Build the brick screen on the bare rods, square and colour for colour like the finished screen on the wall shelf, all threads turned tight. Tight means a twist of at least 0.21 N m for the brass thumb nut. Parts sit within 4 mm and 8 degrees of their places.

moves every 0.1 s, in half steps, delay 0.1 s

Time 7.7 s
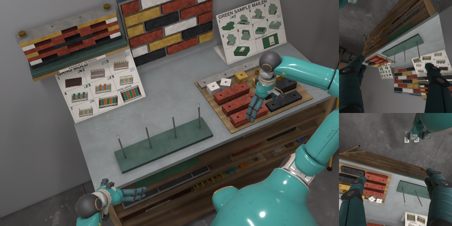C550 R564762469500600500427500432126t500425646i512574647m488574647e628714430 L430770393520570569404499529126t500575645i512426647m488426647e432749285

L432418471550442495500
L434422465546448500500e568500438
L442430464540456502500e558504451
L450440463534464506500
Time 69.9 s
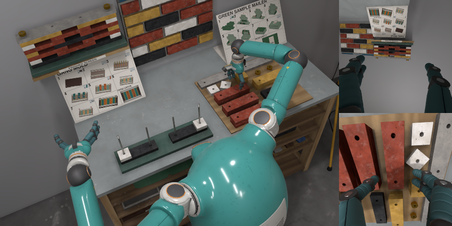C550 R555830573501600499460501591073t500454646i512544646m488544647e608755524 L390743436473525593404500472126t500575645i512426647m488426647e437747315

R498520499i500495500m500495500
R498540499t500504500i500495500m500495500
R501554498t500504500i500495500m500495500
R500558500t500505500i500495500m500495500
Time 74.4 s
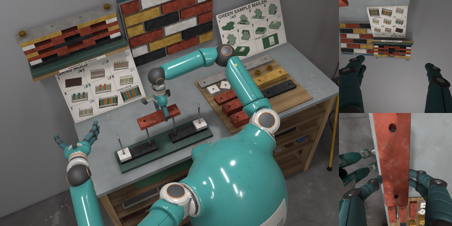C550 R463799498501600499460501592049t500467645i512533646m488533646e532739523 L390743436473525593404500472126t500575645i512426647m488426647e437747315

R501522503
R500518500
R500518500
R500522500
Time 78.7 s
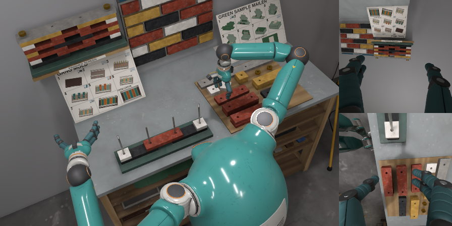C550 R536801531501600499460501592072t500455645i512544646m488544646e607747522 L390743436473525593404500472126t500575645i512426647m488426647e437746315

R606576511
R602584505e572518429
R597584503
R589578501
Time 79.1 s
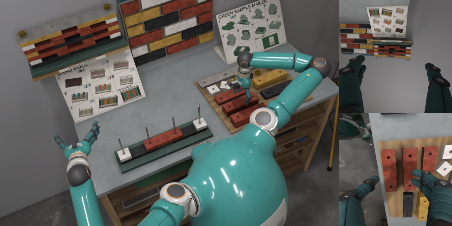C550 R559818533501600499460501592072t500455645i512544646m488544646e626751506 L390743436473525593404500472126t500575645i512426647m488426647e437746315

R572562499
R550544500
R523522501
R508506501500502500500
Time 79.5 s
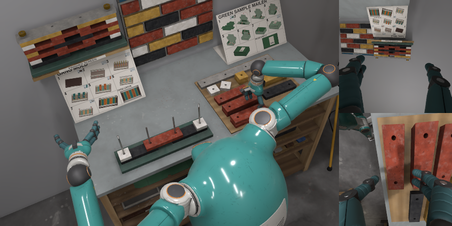C550 R573830533501600499460501592072t500455645i512544646m488544646e633752495 L391743436473525593404500472126t500575645i512426647m488426647e437746315

hold
hold
R500520500t500505500i500496500m500496500
R500542500i500495500m500495500
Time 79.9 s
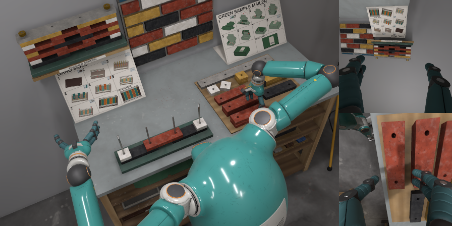C550 R573830533501600499461501592072t500455645i512544646m488544646e634752495 L390743436473525593404500472126t500575645i512426647m488426647e437746315

R500556500t500505500i500495500m500495500
R500556500t500505500i500495500m500495500
R500548500t500505500i500495500m500495500
R500532500t500505500i500495500m500495500
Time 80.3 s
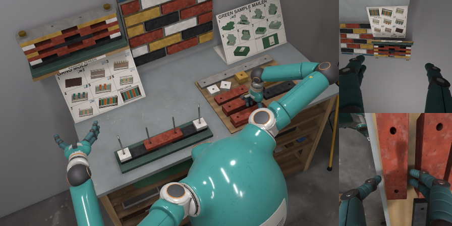C550 R573842533501600499461501592060t500461645i512538646m488538647e631751498 L390743436473525593404500472126t500575645i512426647m488426647e437746315

R500516500t500505500i500495500m500495500
Rt500505500i500495500m500495500
Rt500501500i500499500m500499500
Rt500514497i500490498m500490498
Rt500527492i500480495m500480495
R500496500t500536486i500472492m500472492
R500472500
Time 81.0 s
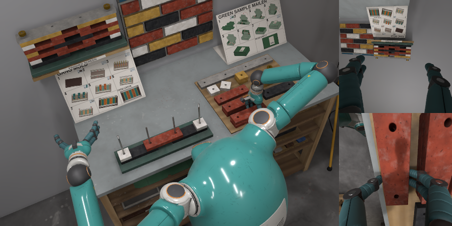C550 R573845533501600499461501592051t500466645i512534646m488534646e630752500 L390743436473525593404500472126t500575645i512426647m488426647e437746315

R497444501t500535486i500471492m500471492e516504479
R485412504e512506483
R466392507e500504500
R439396515
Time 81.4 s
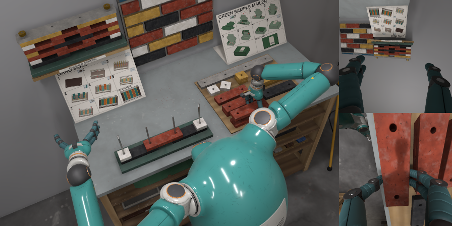C550 R572834534501600500461501592049t500467645i512534646m488534646e632752497 L391743436473524593404500472126t500575645i512426647m488426647e437746315

R414406524
R402414525
R399418522
R393424515
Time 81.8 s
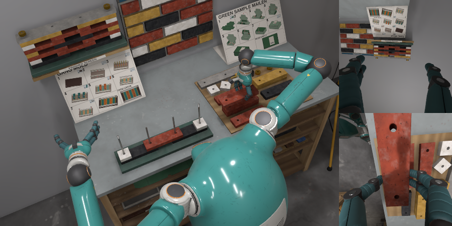C550 R556813538501600499461501592049t500467645i512534646m488534646e624751508 L390743436473525593404500472126t500575645i512426647m488426647e437747315

R387434504
R381450488e400478559
R378466475e394474550
R377480462e389474541
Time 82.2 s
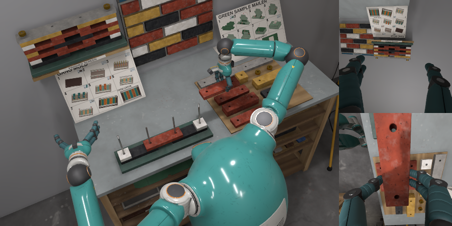C550 R532799539501600499461501592049t500467645i512534646m488534646e604747523 L390743436473525593404500472126t500575645i512426647m488426647e437746315

R379494452
R381500447
R380498446
R379498448
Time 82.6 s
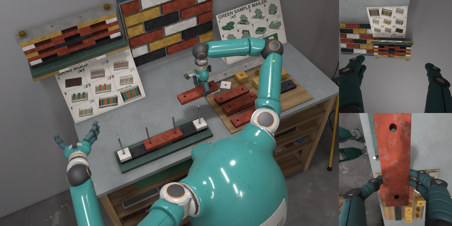C550 R505797529501600499461501592049t500467645i512534646m488534646e579743531 L390743436473525593404500472126t500575645i512426647m488426647e437746315

R381498448e378488495
R381498447e378490484
R381500447e378496475
R381498448e380498466
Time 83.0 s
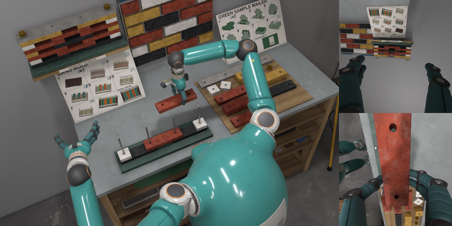C550 R479798518502600499461502592049t500467645i512534646m488534646e552741531 L390743436473525593404500472126t500575645i512426647m488426647e437746315

R381500448e380502455
R381500447e385504444
R381496447501498503500
R382500449
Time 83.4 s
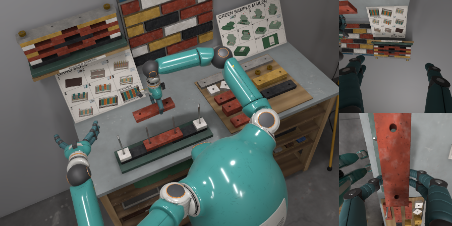C550 R454798506502600498461502592049t500467645i512534646m488534646e526741521 L390743436472525593404500472126t500575645i512426647m488426647e437746315

R390500452
R414498463
R440496476
R470498489
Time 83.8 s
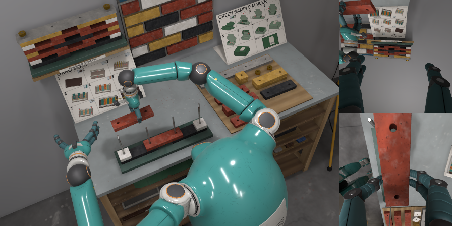C550 R431798496502600498460503592049t500467645i512534646m488534646e504746503 L390743436473525593404500472126t500575645i512426647m488426647e437746315

hold
hold
R501498503
R502498496
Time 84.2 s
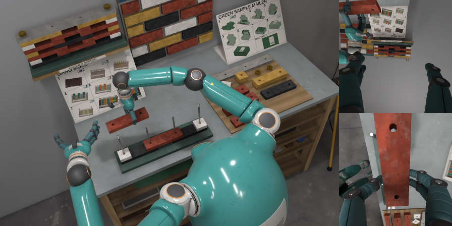C550 R427798494501600498460502592049t500467645i512534646m488534646e501747499 L390743436473525593404500472126t500575645i512426647m488426647e437746315

R510498476
R521498457e518480514
R523498451499500502500e519478512
R520502459
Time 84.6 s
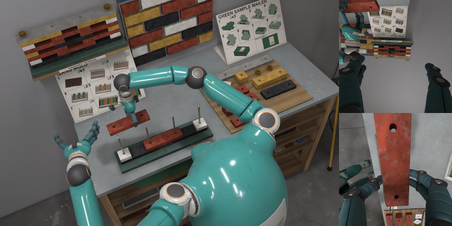C550 R429798490501600498460502592049t500467645i512534646m488534646e502745500 L390743436473525593404500472126t500575645i512426647m488426647e437747315

R510508476
R503518493
R500520500
R500520500
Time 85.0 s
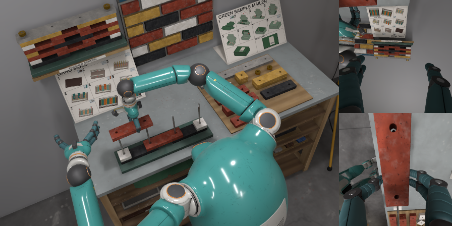C550 R432800484501600498460502592049t500467645i512534646m488534646e504744502 L390743436473525593404500472126t500575645i512426647m488426647e437746315

R500524500
R500530500
R500540500
R500550500
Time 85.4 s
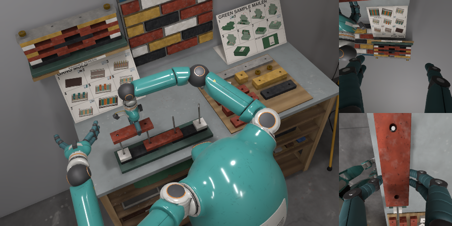C550 R432806484501600498460502592049t500467645i512534646m488534646e504747503 L390743436473525593404500472126t500575645i512426647m488426647e437746315

R500566500e498526510
R500574500
R500576500
R500574500
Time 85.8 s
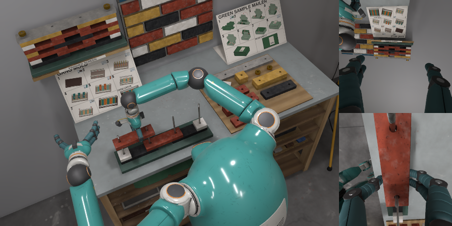C550 R432819484501600498460502592049t500467645i512534646m488534646e503753505 L390743436473525593404500472126t500575645i512426647m488426647e437746315

R500564500
R500552500
R500534500
R500520500
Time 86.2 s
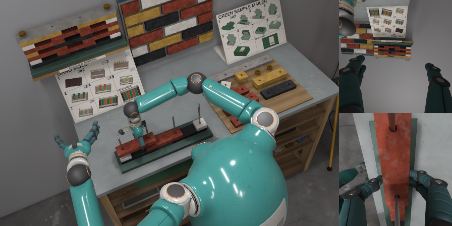C550 R432834484501600498460502592049t500467645i512534646m488534646e502761506 L390743436473525593404500472126t500575645i512426647m488426647e437746315

R500508500
hold
hold
hold
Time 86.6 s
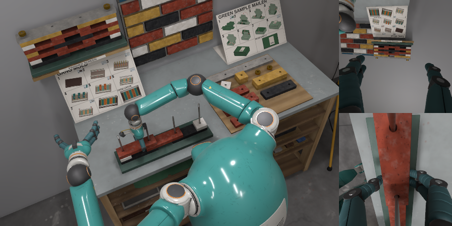C550 R432837484500600498460502592049t500467645i512534646m488534646e502763507 L390743436473525593404500472126t500575645i512426647m488426647e437746315

R500500500t500518495i500485497m500485497
Rt500499500i500499500m500499500
Rt500499500i500501500m500501500
R500496500t500498500i500503500m500503500
R501472498t500498500i500504500m500504500e501478498
R500442500t500492500i500508500m500508500e503462497
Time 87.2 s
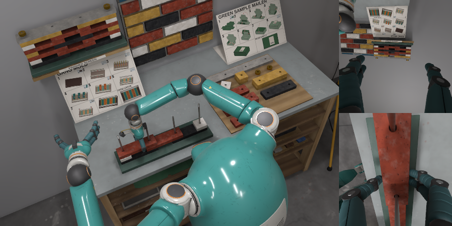C550 R432836484500600498460502592055t500464645i512536646m488536646e502763507 L390743436473525593404500472126t500575645i512426647m488426647e437746315

R500410500t500490500i500508500m500508500e507450494
R502386501i500506500e509442489
R506374502e514436488
R517378507
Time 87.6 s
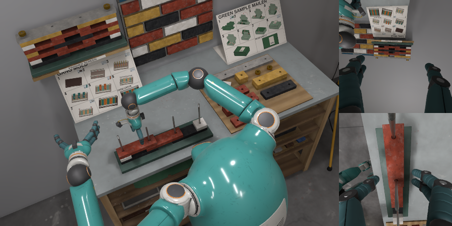C550 R432815484500600498460502592072t500455645i512544646m488544646e503753506 L390743436473525593404500472126t500575645i512426647m488426647e437746315

R552412527
R587446546
R610478558e600474576
R615494561e607482570
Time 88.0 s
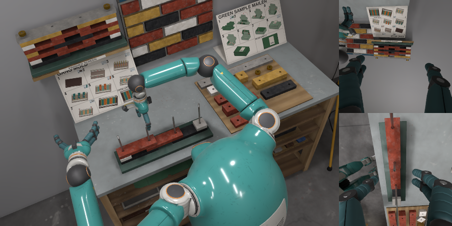C550 R445798491500600499460501592073t500454645i512544646m488544646e514742512 L390743436473525593404500472126t500575645i512426647m488426647e437747315

R616500559e612490564
R616502559499498497500e613498555
R617502562
R615500561
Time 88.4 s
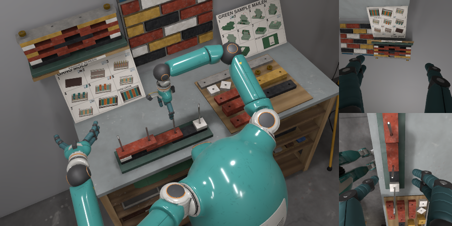C550 R470798504500600499459501591073t500454645i512544646m488544646e538739526 L390743436473525593404500472126t500575645i512426647m488426647e437747315

R616500559
R616500559
R615500561e624508501
R615500561e622508490
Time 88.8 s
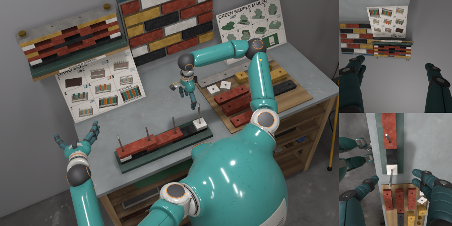C550 R495798517500600499459501591073t500454645i512544646m488544646e565742532 L390743436473525593404500472126t500575645i512426647m488426647e437747315

R616498559e619514482
R614502560501498498500e616516474
R614514560
R610522558
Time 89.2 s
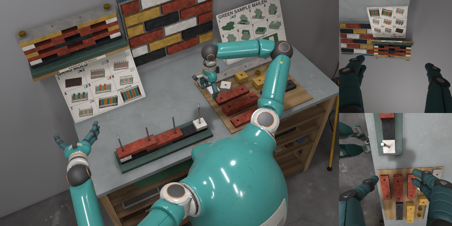C550 R520798530500600499458501591073t500454645i512544646m488544646e592744528 L390743436473525593404500472126t500575645i512426647m488426647e437746315

R607544555
R601560553
R592574549
R587582546
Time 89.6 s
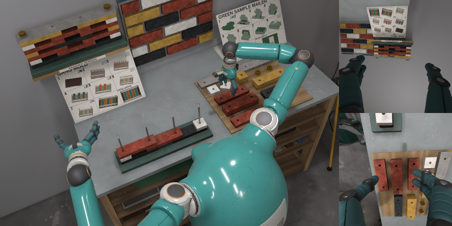C550 R543809542500600499458501591073t500454645i512544646m488544646e612749519 L390743436473525593404500472126t500575645i512426647m488426647e437746315

R584584543500498500500
R578578540
R563562531
R543544521
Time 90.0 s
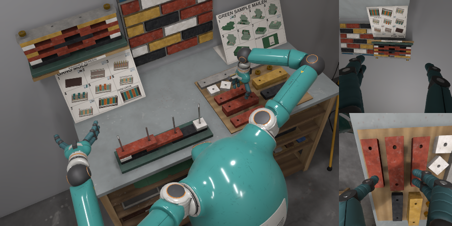C550 R560826551500600499458501591073t500454645i512544646m488544646e621751512 L390743436473525593404500472126t500575645i512426647m488426647e437746315

R521522511
R507506505501500498500
hold
hold
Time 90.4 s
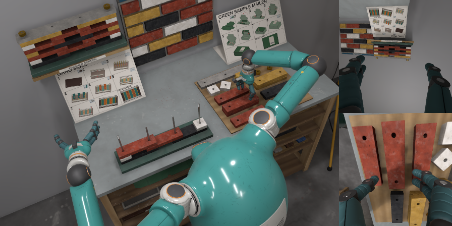C550 R565830553501600499458501591073t500454645i512544646m488544646e622752510 L390743436473525593404500472126t500575645i512426647m488426647e437746315

hold
hold
R498522499t500506500i500495500m500495500
R498544499500498500500
R498556499i500495500m500495500
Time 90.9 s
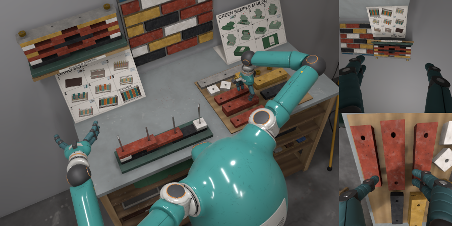C550 R564833553501600499458501591069t500457645i512543646m488543646e622752511 L390743436473525593404500472126t500575645i512426647m488426647e437746315

R499556502t500505500i500495500m500495500
R500546500t500505500i500495500m500495500
R500532500i500495500m500495500
R500516500t500504500i500495500m500495500
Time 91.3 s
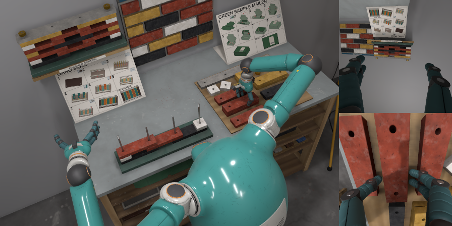C550 R564844553501600499457502590057t500463645i512537647m488537646e619754514 L390743436473525593404500472126t500575645i512426647m488426647e437746315

Rt500504500i500495500m500495500
Rt500499500i500500501m500499500
Rt500512498i500491499m500491499
Rt500526493i500480495m500481496
R500496500t500536487i500472491m500473492
R500474500
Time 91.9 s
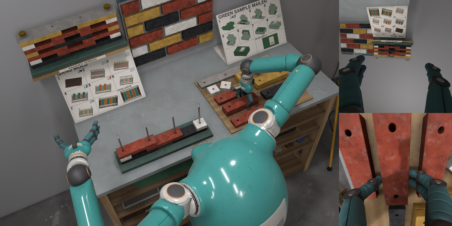C550 R564845553501600499457501590050t500466645i512533647m488533646e619754515 L390743436473525593404500472126t500575645i512426647m488426647e437746315

R498444499t500536486i500471491m500471491
R487410494
R472388490
R445388481
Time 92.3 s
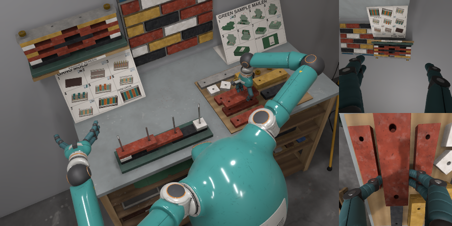C550 R562831552501600499457501590049t500467645i512533647m488533646e621752512 L391743436473525593404500472126t500575645i512426647m488426647e437746315

R422400473500502500500
R412408471
R409410469e443488541
R403420467499502502500e431482544
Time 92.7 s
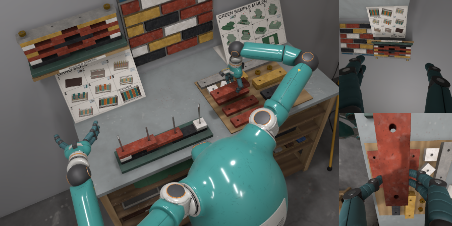C550 R546809547501600500458501591049t500467645i512533647m488533646e616751516 L390743436473525593404500472126t500575645i512426647m488426647e437746315

R394434463e417478545
R385458459498502499500e404478546
R379476458e394482544
R380492459499502502500e392484534
